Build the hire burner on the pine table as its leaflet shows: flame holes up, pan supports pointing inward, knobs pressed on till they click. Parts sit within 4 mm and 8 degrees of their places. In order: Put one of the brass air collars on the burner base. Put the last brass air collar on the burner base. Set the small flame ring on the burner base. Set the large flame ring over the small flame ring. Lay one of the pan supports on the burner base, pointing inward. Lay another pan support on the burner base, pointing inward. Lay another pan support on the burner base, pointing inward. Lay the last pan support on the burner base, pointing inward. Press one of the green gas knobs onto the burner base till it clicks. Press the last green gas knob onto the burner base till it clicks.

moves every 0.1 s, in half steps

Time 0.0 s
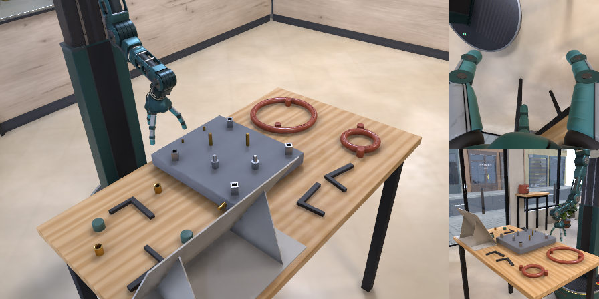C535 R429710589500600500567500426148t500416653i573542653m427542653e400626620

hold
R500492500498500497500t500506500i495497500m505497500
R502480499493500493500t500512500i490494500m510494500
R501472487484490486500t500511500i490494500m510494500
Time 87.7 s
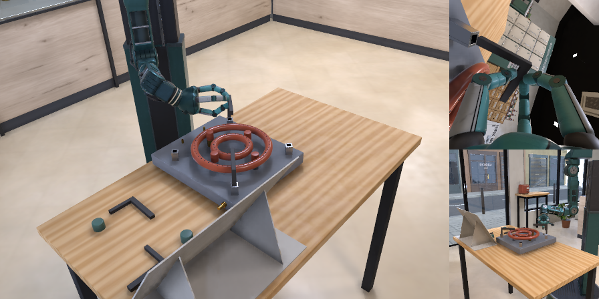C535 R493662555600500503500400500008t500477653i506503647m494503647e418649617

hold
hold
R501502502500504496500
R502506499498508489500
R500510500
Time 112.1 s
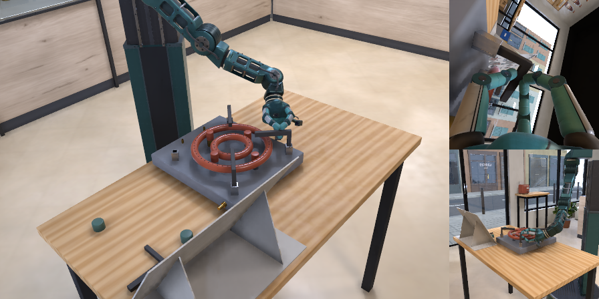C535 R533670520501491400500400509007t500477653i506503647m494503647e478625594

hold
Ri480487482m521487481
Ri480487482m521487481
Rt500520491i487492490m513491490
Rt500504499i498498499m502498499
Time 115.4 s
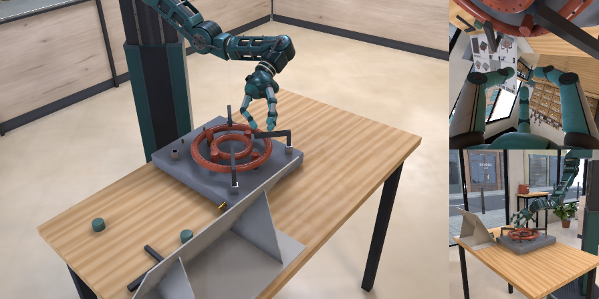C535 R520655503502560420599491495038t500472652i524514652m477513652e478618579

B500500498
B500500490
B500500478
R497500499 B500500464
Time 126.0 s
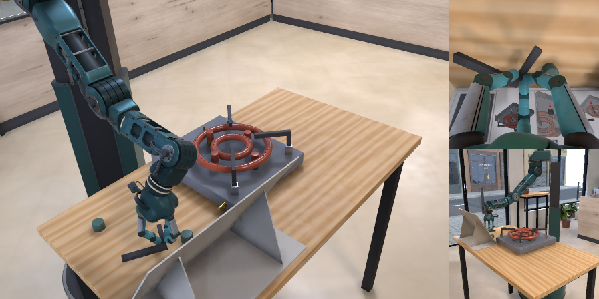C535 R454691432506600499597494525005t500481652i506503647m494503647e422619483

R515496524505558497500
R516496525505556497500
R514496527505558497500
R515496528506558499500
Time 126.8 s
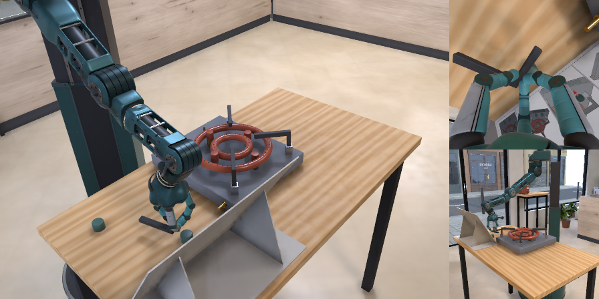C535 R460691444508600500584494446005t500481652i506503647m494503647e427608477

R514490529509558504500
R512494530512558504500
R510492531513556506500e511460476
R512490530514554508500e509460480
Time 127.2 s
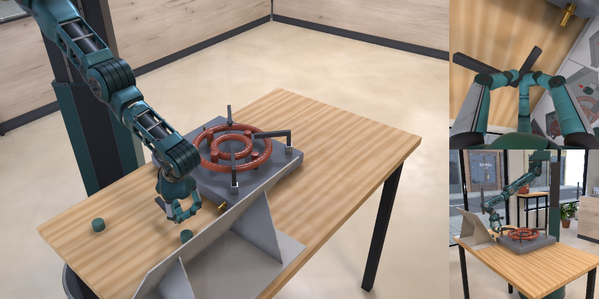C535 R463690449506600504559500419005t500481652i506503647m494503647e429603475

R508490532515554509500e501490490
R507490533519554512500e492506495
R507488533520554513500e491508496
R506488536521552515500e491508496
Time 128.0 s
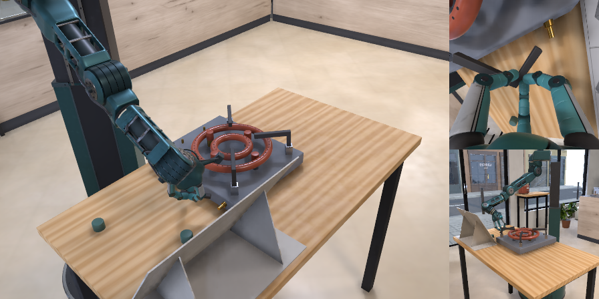C535 R466685465496595532481530407005t500481652i506503647m494503647e426606474

R498484542529544524500e477542512
R494482544530542526500e474548519
R492480547531540528500
R489480550532538529500
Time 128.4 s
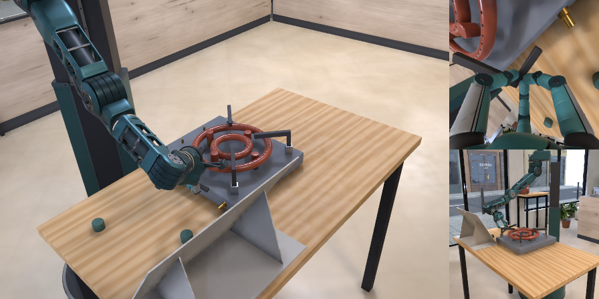C535 R465681474492585552448541425005t500481652i506503647m494503647e421615477

R486478553535536530500
R483476556536534532500
R480476555537532533500
R478476556538528535500
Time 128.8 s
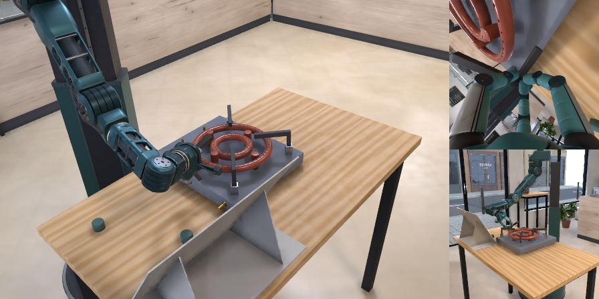C535 R462676486490567573423541452005t500481652i506503647m494503647e414625484

R477476557540526534500
R475478558540524534500
R475478558541522536500
R474480556541520536500
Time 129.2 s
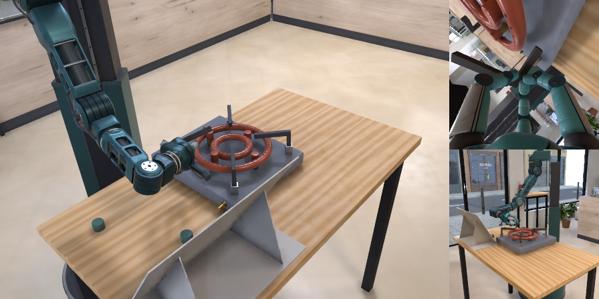C535 R457671499490541590407529477005t500481652i506503647m494503647e406634492

R475482554542518537500
R473486552542518537500
R475490551544516536500
R479500542537512529500
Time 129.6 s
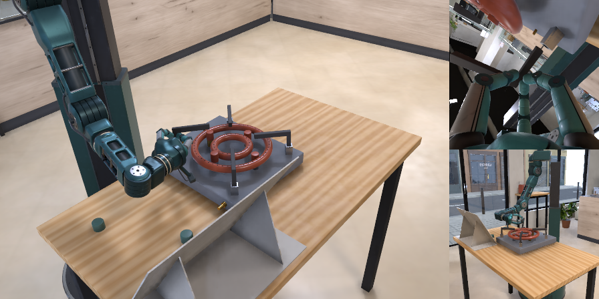C535 R452667510496511599400507495005t500481652i506503647m494503647e398641501

R487514525521506515500
R494518509509502506500
hold
hold
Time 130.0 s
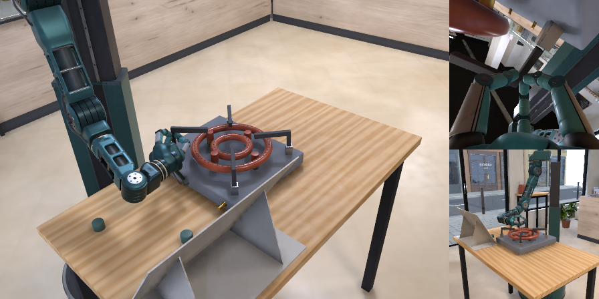C535 R450669513498500600400499498005t500481652i506503647m494503647e397642502

R500500500499500498500
hold
hold
R498498501502496496500
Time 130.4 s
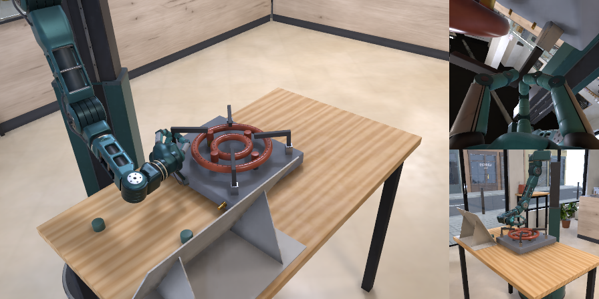C535 R450669513498501600400500498005t500481652i506503647m494503647e397642502

R498500501505488492500
R498502501505486492500
R499502498
R499506498
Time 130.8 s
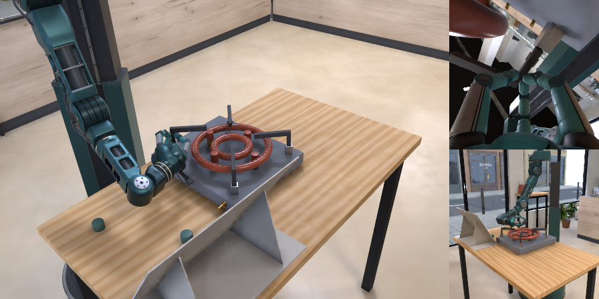C535 R450670513491498600400503491005t500481652i506503647m494503647e401639499

R498508501
R498510501
R500512500
R500512500
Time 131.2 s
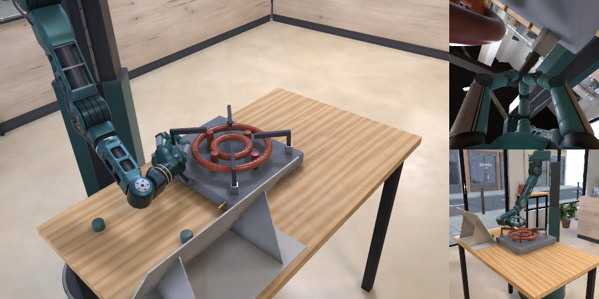C535 R450672513491498600400503491005t500481652i506503647m495503647e402638497

R500512500
R500510500
R500510500
R500510500
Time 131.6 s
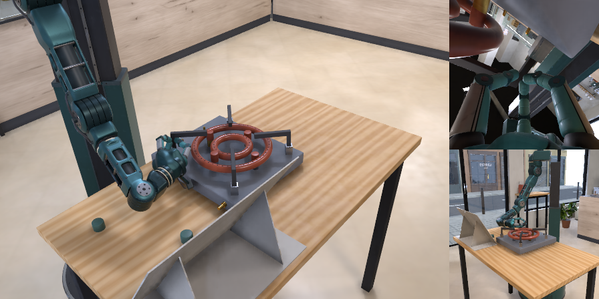C535 R450674513491498600400503491005t500481652i506503647m495503647e404637495

R500512500
R500512500
R500512500
R500510500
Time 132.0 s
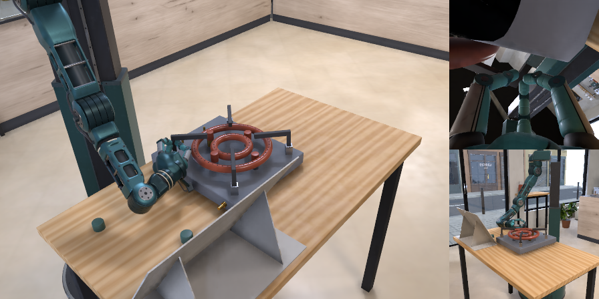C535 R450677513491498600400503491005t500481652i506503647m495503647e406634492

hold
hold
R498500501
hold
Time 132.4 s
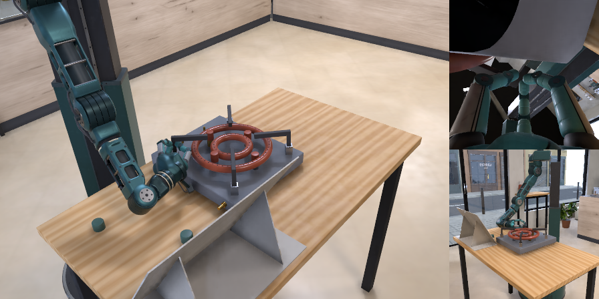C535 R450678513491498600400503491005t500481652i506503647m495503647e408632490

hold
Rt500519491i486492490m514492490
R499500498t500503499i497498499m503498499
Rt500499500i501500500m499500500
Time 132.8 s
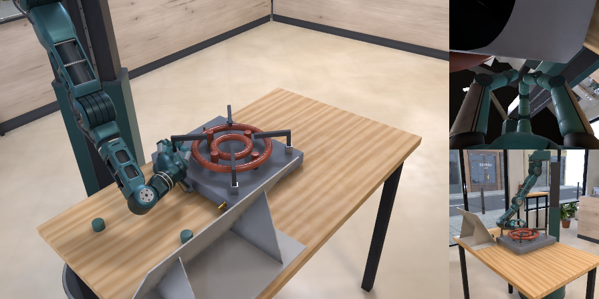C535 R450678513491498600400504491006t500480653i506504648m494503648e408632490

Rt500499500i501501500m499501500
R499500498t500499499i502501499m498501499
R500498493t500498500i502501500m498501500e513480480
R498496471496502500500t500493499i510506502m490506502e510474468
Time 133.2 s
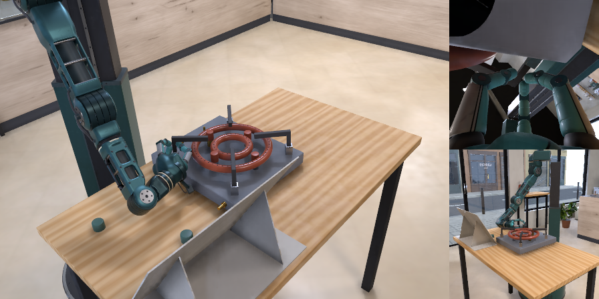C535 R450678512491498600400503491012t500476653i509505647m492505648e409630487

R494494449488504500500t500486500i517510504m483510504e493486474
R486498440480504498500i517510504m483510504e468514501
R479500444475502497500t500495500i512507503m488507503
R472504447470502497500t500502500
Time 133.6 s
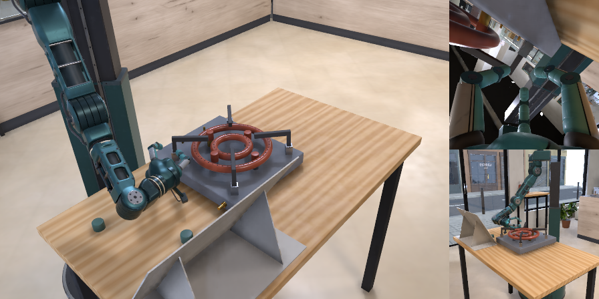C535 R447678500494513599400504493047t500465652i526515652m474515652e404632486

R463504445463502497500i503502501m497502501
R454506441455504500500
R448504440450506499500
R447502441448506500500
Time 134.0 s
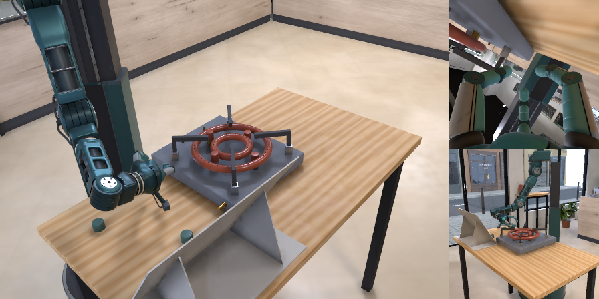C535 R437680487498545589400503496048t500467652i528516652m472516653e394638492

R446502444446506501500
R446504447446506501500
R445504450446506501500
R443502451446506501500
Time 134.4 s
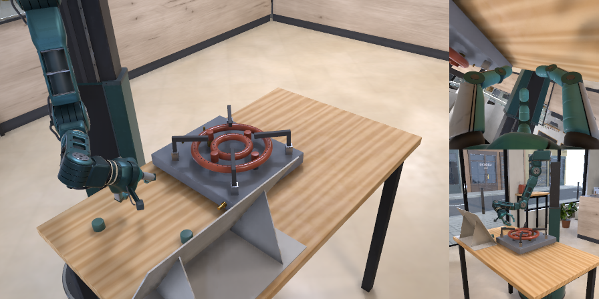C535 R426681475502576565400502500048t500467652i528516652m472516653e387643499

R442500452446504501500
R440500453446502503500
R440500453446500503500
R438502454446498503500
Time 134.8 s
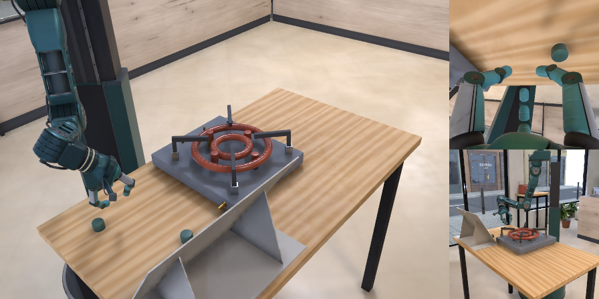C535 R415682465503593536400502501048t500467652i528516652m472516653e381646507

R436508455446496503500
R442518461450496503500
R461534472466496502500
R480546487482498502500
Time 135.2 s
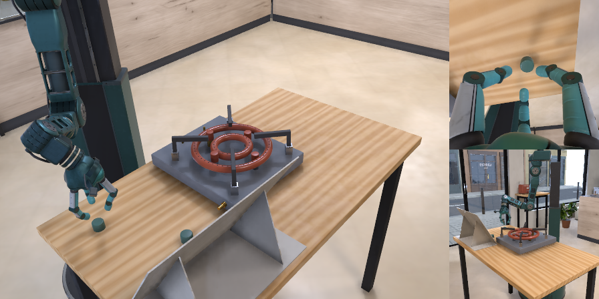C535 R404687456501600502400501498048t500467652i528516652m472516653e377648517

R494554494
R499552498498500501500
R502542499
R500532500
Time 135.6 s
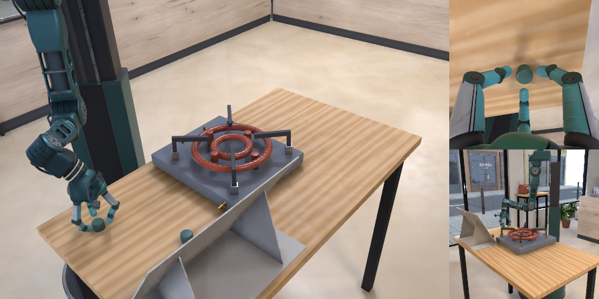C535 R403697455501600500400501498048t500467652i528516652m472516653e377648520

R500522500
R498512501
R501506502
hold
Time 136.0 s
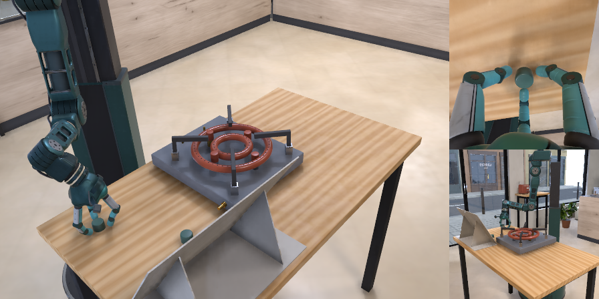C535 R403699456501600500400501498048t500467652i528516652m472516653e377648520

R500500500
hold
Rt500504500i497498500m504498500
R500500500t500509500i492495500m505497500
R498502501t500510500i491495500
Rt500505500i496497500m505497500
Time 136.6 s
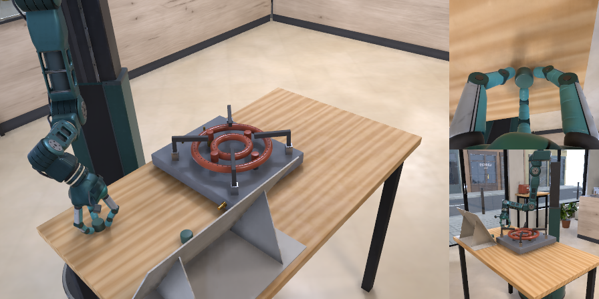C535 R403700456501600500400501498035t500475652i522513653m476514653e377648520

Rt500503500i497498500m505497500
Rt500506498i492496497m507496497
Rt500512495i484491493m515492493
Rt500513495i484491492m515491492
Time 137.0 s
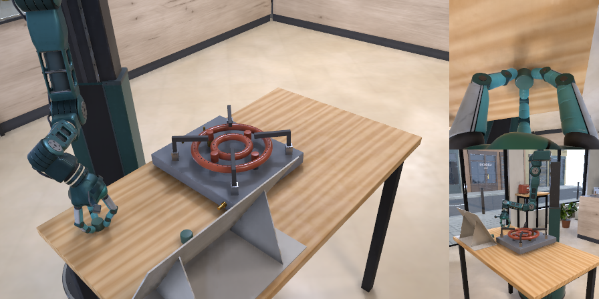C535 R403700456501600500400501498028t500478652i519511652m480512652e377649520

Rt500511495m513492493
Rt500509496i488493494m511494495
R501492502t500508497i490494495m509495496
R504468502t500507497
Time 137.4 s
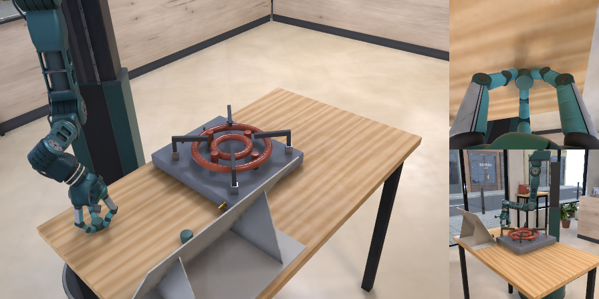C535 R403699456501600500400501498028t500478652i519511652m480512652e377649520

R513442513500498500500i491495495
R536424539503490501500m508495496
R559420564507482500500
R574426581509478499500t500509496i488493495m511493495
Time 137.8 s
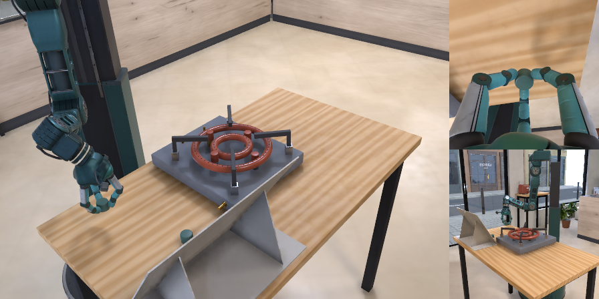C535 R409685463500600502400500492028t500478652i519511652m480512652e377649521

R578436588510476496500t500512495i485492493m514492493
R582444593510474496500t500514494i482490491m517490491
R582446593510474496500
R583448595510474496500t500513494m516490492
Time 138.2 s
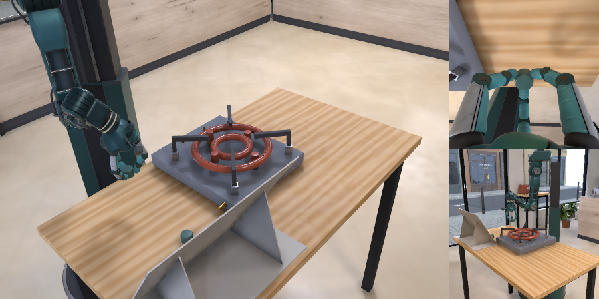C535 R424674480501600507403502476027t500479652i519511652m480512651e379649523

R582450597510472496500i483491491
R580454601510472496500
R577460605507470496500
R573466610502466496500
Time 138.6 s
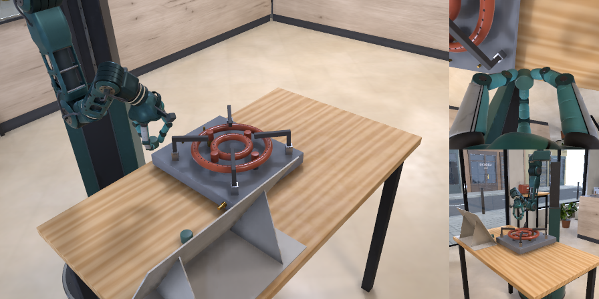C535 R442663503500599512411505456027t500479652i519511652m480512651e386648521

R566480617498464497500
R555506621492466498500
R544536619489470497500
R531570603488474496500
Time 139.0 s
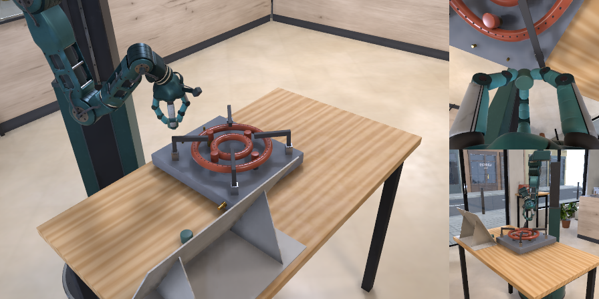C535 R453664527498600506424502435027t500479652i519511652m480512651e390648525

R521586579488480496500
R510574546492488495500
R504548518
R502524503
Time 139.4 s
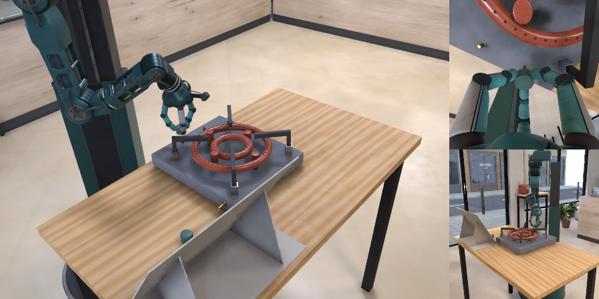C535 R455678538500600500430500428027t500479652i519511652m480512651e384649529

Rt500510496i487493494m512493495
Rt500509496i488494495m510494496
R500500500i488494495
R500502500i488494495
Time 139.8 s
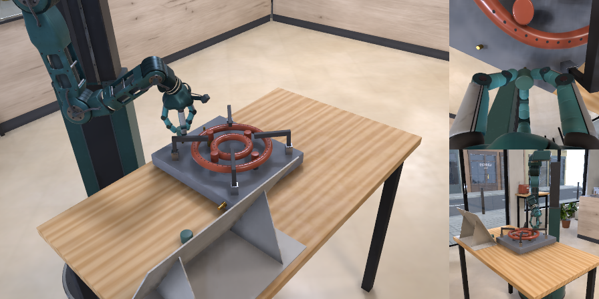C535 R456679538500600500430500428028t500479652i519511652m480512652e383649529

R501506497500498500500i488494495
R501510497
R501510497
R500512500
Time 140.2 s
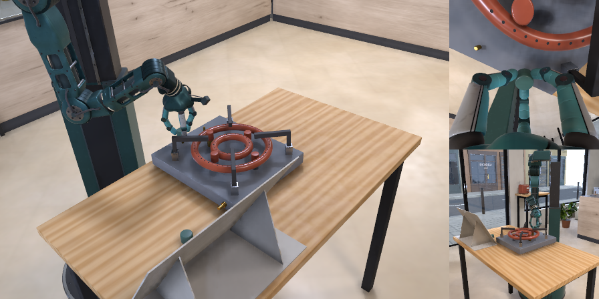C535 R456681538500600500431500428028t500479652i519511652m480512652e382649529

R500512500t500508497i488495495m510494496
R500512500
R500512500
R500512500i489495495
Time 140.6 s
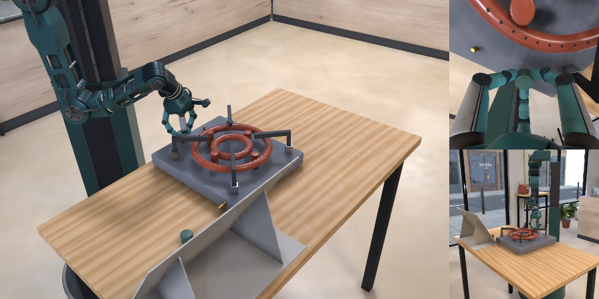C535 R456683538500600500431500428028t500479652i519511652m480512652e382649529

R500512500i489495495m509494496
R500512500i489495495
R500512500i489495495
R500512500i489496496
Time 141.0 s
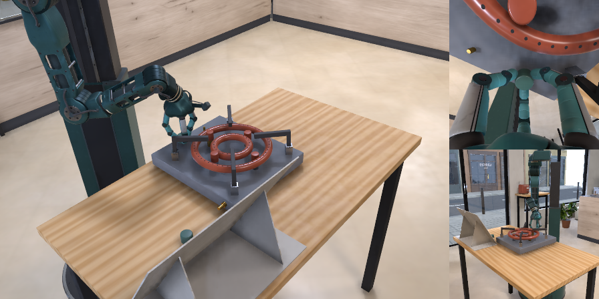C535 R456686538500600500431500428028t500479652i519511652m479512652e381649529

R500512500i489496496
R500512500i489496496
R500512500i489496496m509495497
R500514500i488495495m510494496
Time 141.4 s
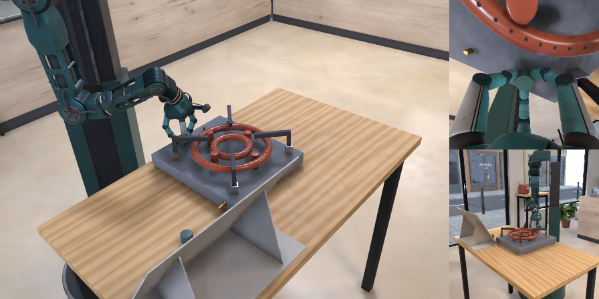C535 R456688538501600500431501428028t500479652i519511652m480512652e380649529

R500518500t500510496i486494494m512493495
R502522499t500511495i484493493m514492494
R500524500i485491492m515491493
R502522499t500512495i483490492m517490492
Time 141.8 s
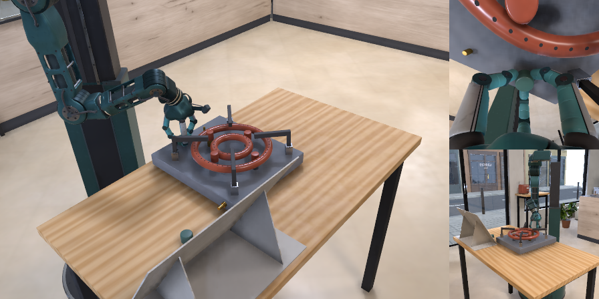C535 R456688538501600500431501428027t500480651i518511651m479512651e380649529

R502518499t500514494i481489490m519489490
R502512499t500517492i478487487m522487488
R502508499t500518491i476486486m523486487
R502502499m524486487
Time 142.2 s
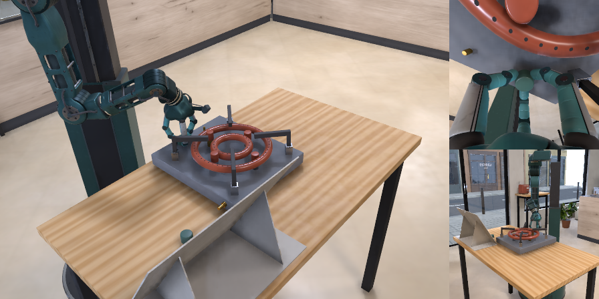C535 R456688538501600500431501428026t500480651i518511651m480512651e380649529

R502498499
R502494499
R500494500
hold
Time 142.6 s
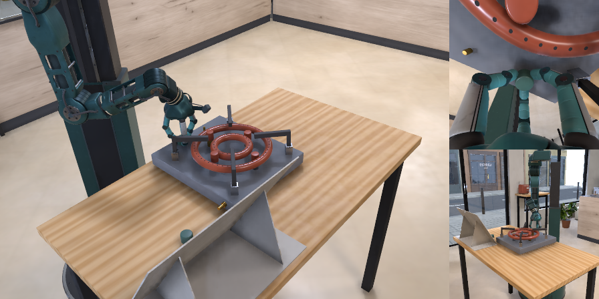C535 R456688538500600500431500427027t500479651i518511651m480512651e380649529

Rt500517492i477487487m523487487
Ri478487487m522487487
Rt500515493i480488489m520489489
Rt500507497i491495496m509495496
Rt500500499i499500500m500500501
R502498499t500499500i501500500m499500500
Rt500499500i501501500m499501500
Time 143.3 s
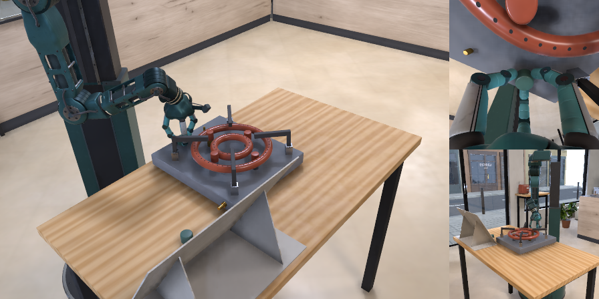C535 R456687538501600500431500428031t500478651i520511652m478513653e380649529

R500496500t500498500i502501499m499501499
R500490500t500496500i503502499m498501499
R500474500t500492500i507504500m494504499
R499452498t500492501m493504500
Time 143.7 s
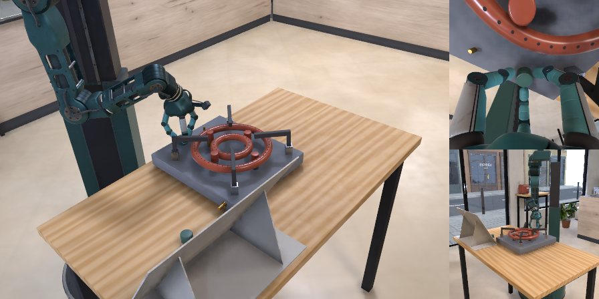C535 R456684538501600500431501428041t500472652i524514652m474515652e381649529

R502424485498500501500i505503501m496502501
R508400467496500500500
R512402436496504500500
R514424406498506501500t500499500
